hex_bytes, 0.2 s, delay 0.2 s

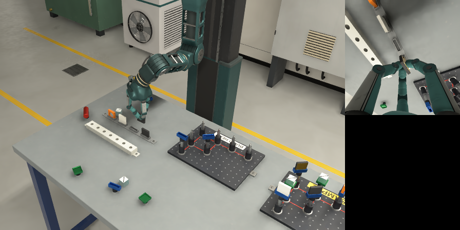R -112 821 1126, 0 100 1, 100 0 -9, 6, tips 0 -8 152, 14 8 153, -8 5 151. Base. Camera 1768, 1 59 81, 100 -2 0

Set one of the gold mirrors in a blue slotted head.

6F69E17538017FF69BFFF800800800800800800800800800800800800
